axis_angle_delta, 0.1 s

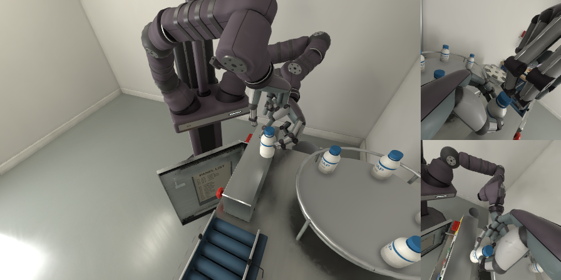R 594 19 1238, -1 0 -100, -42 91 0, 44, tips 15 12 140, 24 71 141, 6 71 141, -9 32 70, -22 31 63. L 619 47 1157, 29 -82 -50, -94 -33 0, 36, tips 15 -10 140, 24 -60 141, 6 -61 140, -9 -37 58, -23 -36 52. Camera 968 -219 1574, -70 16 -69, 31 95 -10

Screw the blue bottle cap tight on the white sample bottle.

right position: 0.4 1.2 -0.5; rotation: 0.89 -0.46 -0.04 0.3; gripper: 4.4; thumb: 0.0 0.0 0.0; middle: 0.0 0.0 0.0; ring: 0.0 0.0 0.0; little: 0.0 0.0 0.0
left position: -1.7 -0.8 -0.2; rotation: -0.06 0.03 -1.00 4.6; gripper: 2.1; thumb: 0.2 -3.3 -0.7; index: -0.3 1.7 -0.7; middle: -0.1 1.6 -0.7; ring: 0.0 0.0 0.0; little: 0.0 0.0 0.0
